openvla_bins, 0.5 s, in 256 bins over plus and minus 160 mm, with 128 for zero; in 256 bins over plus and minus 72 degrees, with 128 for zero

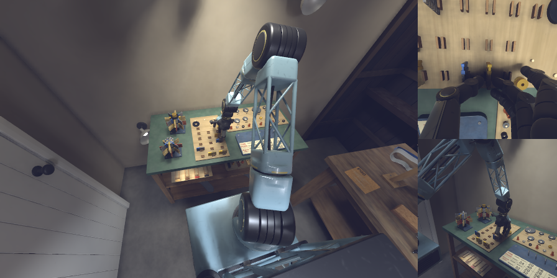R 85 -42 1117, -14 56 82, -16 -83 54, 16, tips 0 -19 176, 30 79 178, 0 21 178, -30 19 178. Camera 903, 0 -62 -79

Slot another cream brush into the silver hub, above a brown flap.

128 128 128 128 128 128 4 128 133 128 128 128 128 128 122 128 128 128 128
